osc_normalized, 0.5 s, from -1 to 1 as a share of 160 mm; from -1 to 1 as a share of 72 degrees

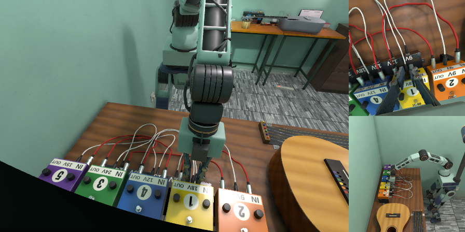R 692 64 109, 15 -1 -99, 9 100 0, 17. Base. Camera 908 25 545, -72 -6 -69, -9 100 1

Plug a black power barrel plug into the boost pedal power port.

[-0.187, -0.011, 0.434, 0.000, 0.000, 0.000, 0.63, 0.000, 0.000, 0.000]
